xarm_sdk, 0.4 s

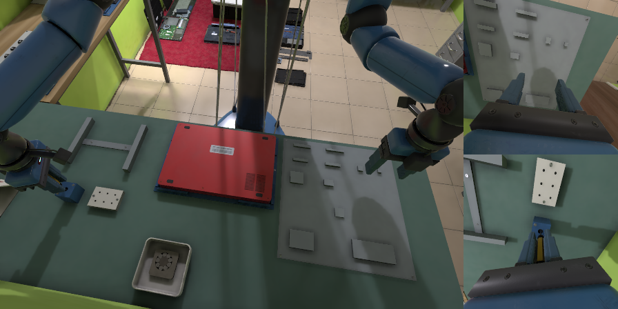R 610 -438 76, 0 0 -100, 93 36 0, 18. L 473 337 136, 0 1 -100, 0 100 1, 63. Base. Camera 789 14 633, -51 -7 -86, -16 99 2
right.set_servo_cartesian([610.5, -438.4, 75.7, -179.7, 0.0, 111.1])
right.set_gripper_position(159)
left.set_servo_cartesian([472.8, 336.6, 135.9, 179.7, 0.2, 179.9])
left.set_gripper_position(568)
base.move(0.0, 0.0, 0.0)

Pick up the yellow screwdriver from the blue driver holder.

right.set_servo_cartesian([610.7, -438.5, 105.3, -179.8, 0.1, 111.1])
right.set_gripper_position(4)
left.set_servo_cartesian([473.0, 336.6, 135.8, 179.7, 0.2, 179.9])
base.move(0.1, 0.0, 0.0)
